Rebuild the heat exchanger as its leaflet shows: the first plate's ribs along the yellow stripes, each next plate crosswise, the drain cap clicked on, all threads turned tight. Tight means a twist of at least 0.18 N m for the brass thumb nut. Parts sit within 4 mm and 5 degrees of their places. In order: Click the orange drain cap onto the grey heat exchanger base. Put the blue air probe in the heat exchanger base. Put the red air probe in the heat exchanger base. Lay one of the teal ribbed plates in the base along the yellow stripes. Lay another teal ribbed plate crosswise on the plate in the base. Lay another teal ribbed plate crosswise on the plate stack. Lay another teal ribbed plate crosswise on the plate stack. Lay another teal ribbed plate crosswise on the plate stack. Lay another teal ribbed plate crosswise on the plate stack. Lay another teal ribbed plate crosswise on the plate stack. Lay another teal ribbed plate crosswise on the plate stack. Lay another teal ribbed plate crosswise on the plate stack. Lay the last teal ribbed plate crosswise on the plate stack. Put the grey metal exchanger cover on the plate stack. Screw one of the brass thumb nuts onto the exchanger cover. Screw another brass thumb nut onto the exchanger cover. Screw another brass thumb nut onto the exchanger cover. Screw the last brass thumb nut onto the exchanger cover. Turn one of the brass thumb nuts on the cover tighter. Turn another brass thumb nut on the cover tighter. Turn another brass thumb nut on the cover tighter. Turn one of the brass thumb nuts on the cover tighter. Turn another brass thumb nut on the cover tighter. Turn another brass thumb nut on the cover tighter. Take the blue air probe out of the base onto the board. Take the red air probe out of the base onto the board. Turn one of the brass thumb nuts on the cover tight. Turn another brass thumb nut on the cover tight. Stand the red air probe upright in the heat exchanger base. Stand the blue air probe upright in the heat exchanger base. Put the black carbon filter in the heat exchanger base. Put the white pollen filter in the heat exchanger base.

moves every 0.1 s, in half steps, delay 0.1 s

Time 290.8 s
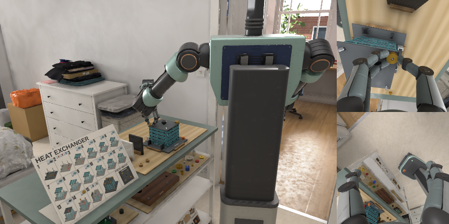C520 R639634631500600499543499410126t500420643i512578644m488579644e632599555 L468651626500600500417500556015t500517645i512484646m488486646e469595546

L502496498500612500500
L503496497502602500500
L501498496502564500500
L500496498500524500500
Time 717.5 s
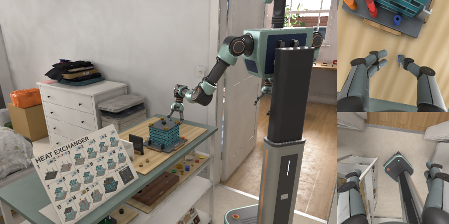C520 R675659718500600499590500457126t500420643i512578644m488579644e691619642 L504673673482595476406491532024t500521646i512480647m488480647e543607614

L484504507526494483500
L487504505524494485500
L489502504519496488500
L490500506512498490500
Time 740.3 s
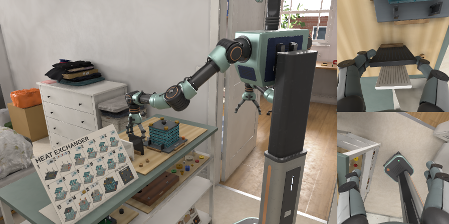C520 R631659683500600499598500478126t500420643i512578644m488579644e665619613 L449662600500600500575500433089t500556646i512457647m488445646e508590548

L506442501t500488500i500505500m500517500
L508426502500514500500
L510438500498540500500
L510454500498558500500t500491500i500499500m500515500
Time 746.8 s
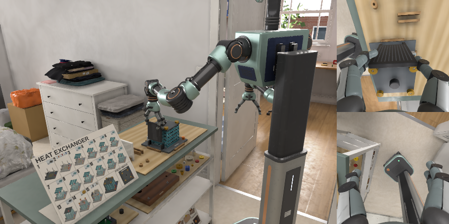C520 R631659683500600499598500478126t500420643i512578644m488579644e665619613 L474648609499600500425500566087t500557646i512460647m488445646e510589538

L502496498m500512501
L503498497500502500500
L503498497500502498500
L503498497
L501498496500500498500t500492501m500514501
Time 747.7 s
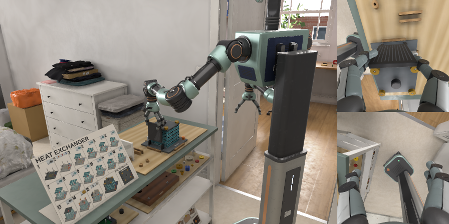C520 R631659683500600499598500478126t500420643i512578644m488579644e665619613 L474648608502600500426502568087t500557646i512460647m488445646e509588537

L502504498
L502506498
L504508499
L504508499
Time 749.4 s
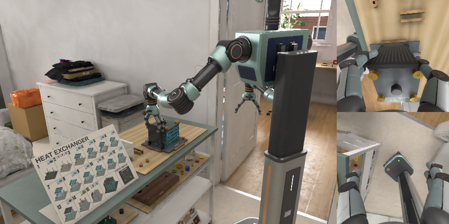C520 R631659683500600499598500478126t500420643i512578644m488579644e665619613 L474653608503600499426502568087t500557646i512460647m488444646e511591539

L502474498
L502478498
L502484498
hold
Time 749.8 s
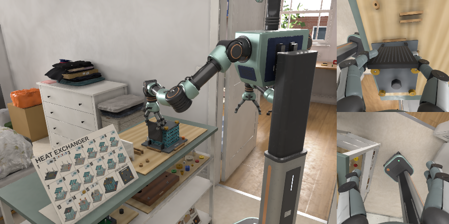C520 R631659683500600499598500478126t500420643i512578644m488579644e665619613 L474648608503600499426502568087t500557646i512460647m488444646e509588538

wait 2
L504498499
L505498497502496500500
L505500497502494500500
L505500497500496500500
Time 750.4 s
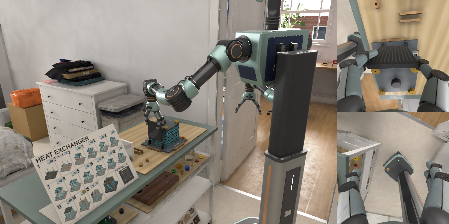C520 R631659683500600499598500478126t500420643i512578644m488579644e665619613 L475648608503600500425502567087t500557646i512460647m488444646e509587537

L505502497
L502504498500498500500
L502508498
L502508498
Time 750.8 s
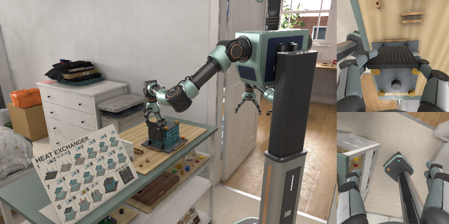C520 R631659683500600499598500478126t500420643i512578644m488579644e665619613 L475649608503600500424502565087t500557646i512460647m488444646e509588537

L504508499
L504508499
L502508498
L500508498
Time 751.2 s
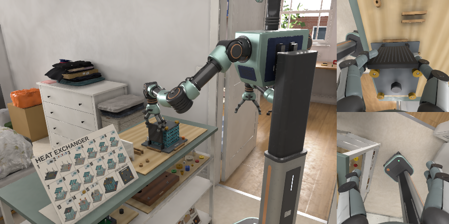C520 R631659683500600499598500478126t500420643i512578644m488579644e665619613 L475651608503600500424502565087t500557646i512460647m488444646e511589537

L502510498
L502510498
L502508498
L502510498
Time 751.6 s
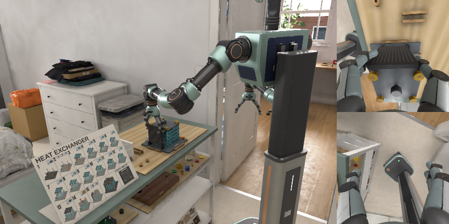C520 R631659683500600499598500478126t500420643i512578644m488579644e665619613 L475654607503600500424502565087t500557646i512460647m488444646e512591538

L502496498
hold
L502496498
hold
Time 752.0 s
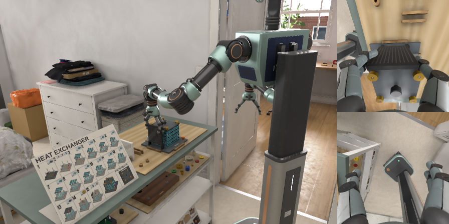C520 R631659683500600499598500478126t500420643i512578644m488579644e664619613 L475654608503600500424502565087t500557646i512460647m488444646e512591538

hold
hold
L502484498t500491501m500515501
L502472498i500501500
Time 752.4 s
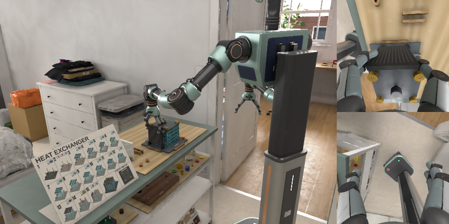C520 R631659683500600499598500478126t500420643i512578644m488579644e665619613 L475654608503600500424502565087t500556646i512460647m488444646e512591538

L502468498
L502472498t500491500
L504482499
L504492499
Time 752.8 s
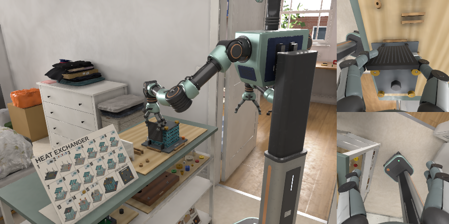C520 R631659683500600499598500478126t500420643i512578644m488579644e665619613 L475649607503600500424502565087t500556646i512460647m488444646e509587536

hold
Lt500492501m500514501
Lt500493501i500499500
L501498496500502500500m500513501
L499498494
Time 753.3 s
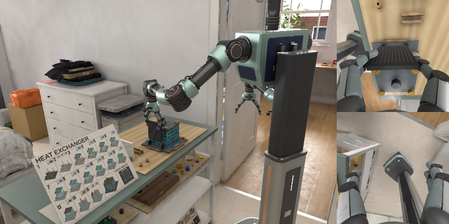C520 R631659683500600499598500478126t500420643i512578644m488579644e665619613 L475648607503600500424502565087t500556645i512460647m488444647e509587536

L500498492498502500500m500514501
L500500492498502500500
L501500494500502500500
L503500497500502500500
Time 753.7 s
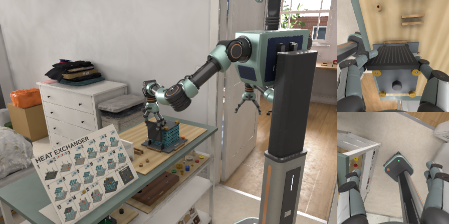C520 R631659683500600499598500478126t500420643i512578644m488579644e665619613 L474648606503600499425503566087t500557645i512460647m488444647e509586536

L502502498
L502506498
L502508498
L502508498
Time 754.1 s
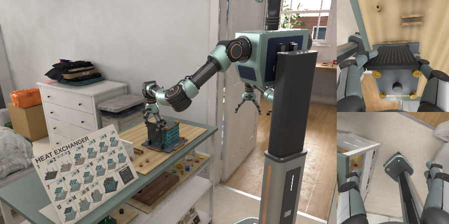C520 R631659683500600499598500478126t500420643i512578644m488579644e665619613 L474650606503600499426503567087t500557645i512460647m488444647e509587536

L502508498
L504508499
L504510499
L504510499
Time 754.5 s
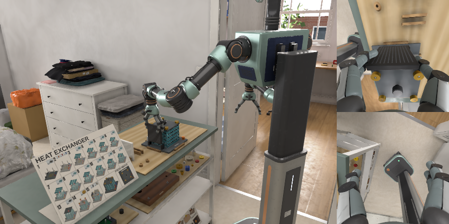C520 R631659683500600499598500478126t500420643i512578644m488579644e665619613 L474652606503600499425503567087t500557645i512460647m488444647e510588537

L502508500
L502508500
L504508499
L504508499
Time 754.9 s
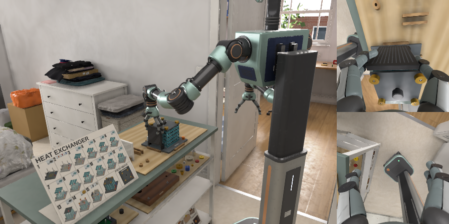C520 R631659683500600499598500478126t500420643i512578644m488579644e665619613 L474655606503600499426503567087t500557645i512460647m488444647e511590537

L502510498
L502510500
L504508501
L504504501
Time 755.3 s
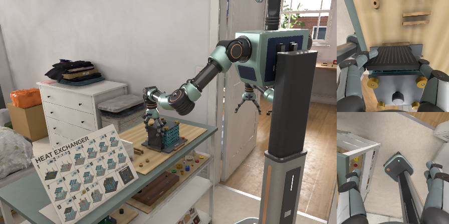C520 R631659683500600499598500478126t500420643i512578644m488579644e665619613 L474658606503600499426503567087t500557645i512460647m488444647e513592538

L502500498
hold
hold
hold
L502488498
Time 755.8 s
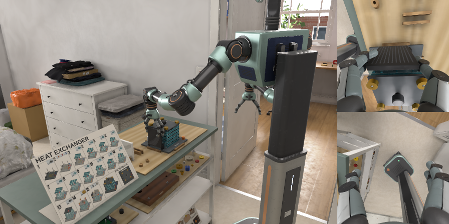C520 R631659683500600499598500478126t500420643i512578644m488579644e665619613 L474658606503600499426503567087t500557645i512460647m488444647e513592538

L502480498
L504474499
L504474501
L503480503
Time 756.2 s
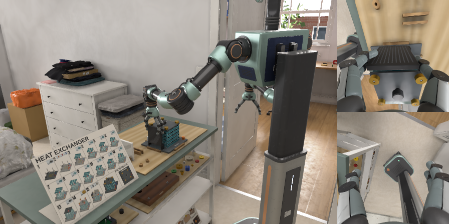C520 R631659683500600499598500478126t500420643i512578644m488579644e665619613 L474654606503600499426503567087t500557645i512460647m488444647e511590537

L505488507502498498500
L504492511
L503496513504498501500
L505498513504498501500
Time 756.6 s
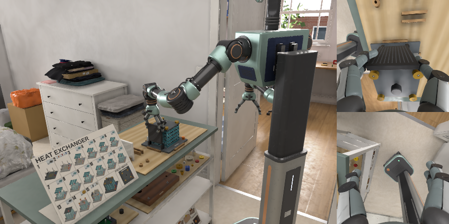C520 R631659683500600499598500478126t500420643i512578644m488579644e665619613 L474652608504600500425503566087t500557645i512460647m488444647e511590538

L506498510
hold
hold
hold
L502500498
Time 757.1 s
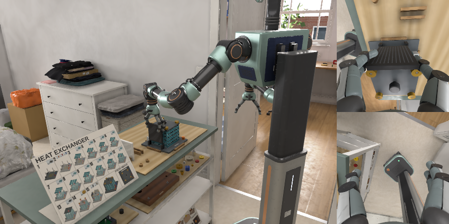C520 R631659683500600499598500478126t500420643i512578644m488579644e665619613 L475653610504600502424502565087t500557645i512460647m488444647e511591539

L502504498
L502506498
L502504500
L502504500
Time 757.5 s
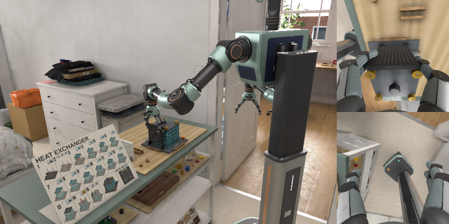C520 R631659683500600499598500478126t500420643i512578644m488579644e665619613 L475654610504600502424502565087t500557645i512460647m488444647e512592540

L502504498
L504506499
L504506499
hold
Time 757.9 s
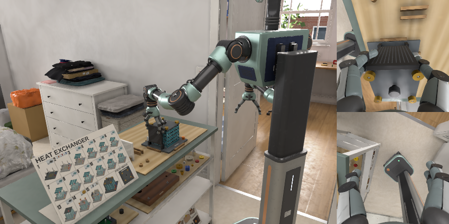C520 R631659683500600499598500478126t500420643i512578644m488579644e665619613 L475656610504600502424502565087t500557645i512460647m488444647e513593540

hold
hold
L502504498
L502512498
L502516498
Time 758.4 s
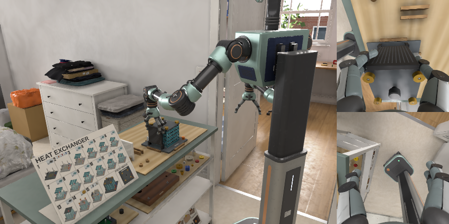C520 R631659683500600499598500478126t500420643i512578644m488579644e665619613 L475657610504600502424502565087t500557645i512460647m488444647e513593540

L502516500
L502514500
L502510498
L504506499
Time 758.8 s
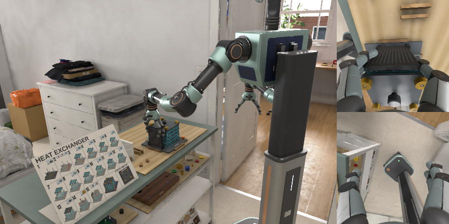C520 R631659683500600499598500478126t500420643i512578644m488579644e665619613 L474661610504600502424502565087t500557645i512460647m488444647e515595542

L504504499
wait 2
L502498498t500493501m500511501
Lt500498500m500504500
Lt500501500i500499500m500499500
Lt500502500i500497500m500498500
Lt500503500i500496500m500497500
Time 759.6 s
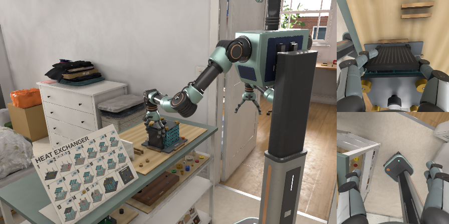C520 R631659683500600499598500478126t500420643i512578644m488579644e665619613 L475662610504600502424502565090t500558645i512459647m488443646e515596542

Lt500504500i500495500m500496500
Lt500509500i500480500m500489500
Lt500507500i500480500m500491500
Lt500504500m500496500
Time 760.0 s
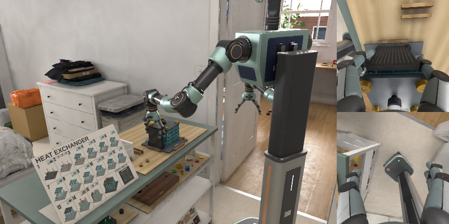C520 R631659683500600499598500478126t500420643i512578644m488579644e664619613 L475662610504600502424502565107t500565645i512446647m488435647e515596542

Li500493499m500503500
Lt500499500m500503500
hold
L502494498
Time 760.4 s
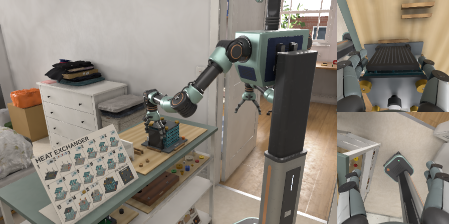C520 R631659683500600499598500478126t500420643i512578644m488579644e665619613 L475662610504600502424502565113t500566645i512436647m488435647e515596542

L502482498
L502466498
L504454499
L500448498500494500500
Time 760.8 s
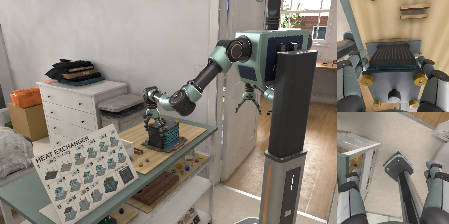C520 R631659683500600499598500478126t500420643i512578644m488579644e665619613 L475657610504600502424502565113t500566645i512436646m488435647e514594541

L488452489500468498500
L476462480500440498500
L469478475500424498500
L467492472500418500500
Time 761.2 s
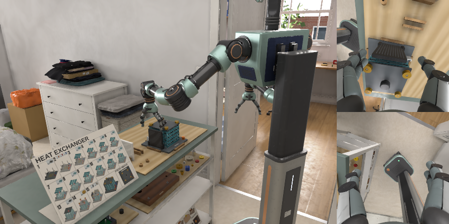C520 R631659683500600499598500478126t500420643i512578644m488579644e665619613 L471649607504600503408502540113t500566645i512436646m488435647e508586537

L465498472500412500500
L467498472500412498500
L469496475500414498500
L469498475498414500500
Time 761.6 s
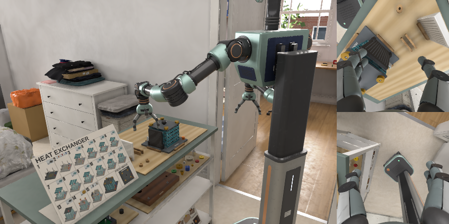C520 R631659683500600499598500478126t500420643i512578644m488579644e665619613 L463648601502600505403503476113t500566645i512436646m488435647e505579533

L469498475498412500500
L469498475500414498500
L471498475500414498500
L471498475498414500500
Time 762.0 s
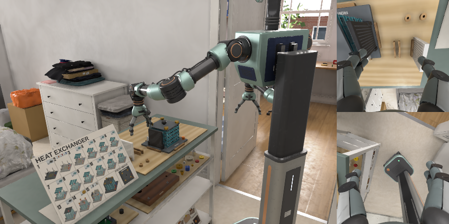C520 R631659683500600499598500478126t500420643i512578644m488579644e665619613 L455649596501600505438504422113t500566645i512436646m488435647e503575531

L470496477498414500500
L468496477498412498500
L469498475498414498500
L469500473497414497500
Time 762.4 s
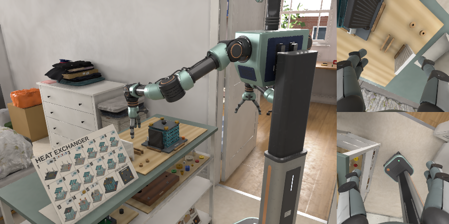C520 R631659683500600499598500478126t500420643i512578644m488579644e665619613 L448649591499600503499503400113t500566645i512436646m488435647e502574532

L467502474497414497500
L467506474498414500500
L472516477498426500500
L480524481498440500500
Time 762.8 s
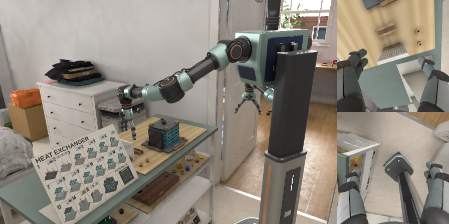C520 R631659683500600499598500478126t500420643i512578644m488579644e665619613 L440650585500600501559501419113t500566645i512436646m488435647e502576536

L490518490498464500500
hold
hold
hold
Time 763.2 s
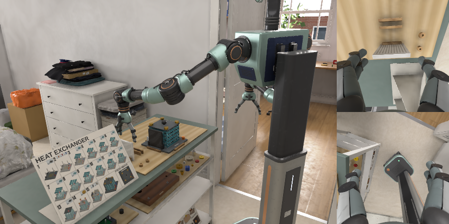C520 R631659683500600499598500478126t500420643i512578644m488579644e665619613 L437654584500600500575500434113t500566645i512436646m488435647e502579540

hold
L502514500
L502532500
L502536500
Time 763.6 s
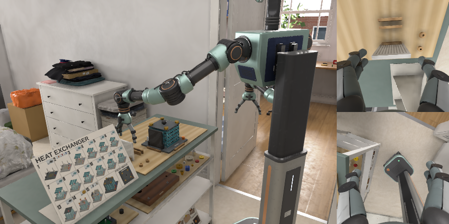C520 R631659683500600499598500478126t500420643i512578644m488579644e665619613 L437656584500600500575500434113t500566645i512436646m488435647e503580541

L502528500
L504514499
L504502499
hold
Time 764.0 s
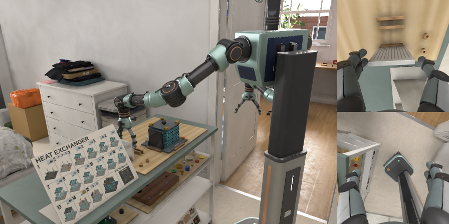C520 R631659683500600499598500478126t500420643i512578644m488579644e665619613 L437662584500600500575500434113t500566645i512436646m488435647e504584544

hold
Lt500496500i500505500m500504500
Lt500488500i500512500m500512500
Li500512500m500512500
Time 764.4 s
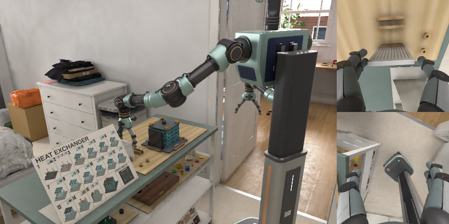C520 R631659683500600499598500478126t500420643i512578644m488579644e665619613 L437662584500600500575500434109t500564645i512438646m488438647e504584544

Lt500491500i500511500m500512500
Lt500504500i500505500m500500501
Lt500504501i500501501m500502501
Lt500498502i500503501m500506501
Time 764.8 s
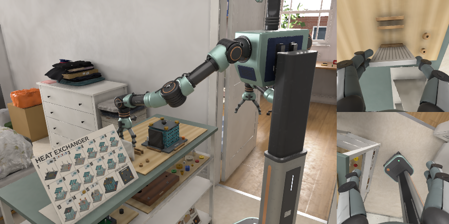C520 R631659683500600499598500478126t500420643i512578644m488579644e665619613 L437662584500600500575500434095t500559645i512450646m488443647e504584544

Lt500489501i500509500m500512500
Lt500487501i500510500m500512500
Lt500487500i500508499m500513500
L502492498t500488500i500506500m500516500
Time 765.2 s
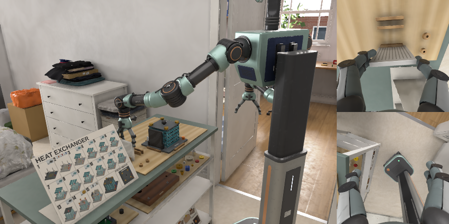C520 R631659683500600499598500478126t500420643i512578644m488579644e665619613 L437662584500600500575500434088t500557646i512458647m488445647e504584544

L502460498500498500500m500518500
L504422501498496500500i500503500
L507392506496486499500m500516500
L512382513498470500500t500491500i500500499m500515500
